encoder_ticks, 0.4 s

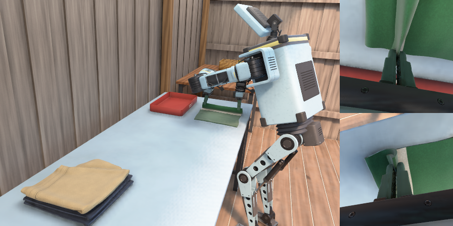R joints 102 15 -105 126 -109 82 -89, 273 -23 50, -3 -1 -100, -40 92 0, 4. L joints 90 22 -83 100 57 -94 98, 489 74 54, 18 8 -98, -39 92 1, 4. Torso joints 432. Base. Camera -627 1582 636, 65 -68 -34, -71 -70 4
3205,2215,849,3479,811,2985,1030,4,3069,2297,1108,3180,2693,981,3165,4,432,0,0,2048

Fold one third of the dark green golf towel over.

3177,2173,832,3444,782,2978,1046,0,3044,2334,1098,3205,2671,1003,3161,0,432,0,0,2048
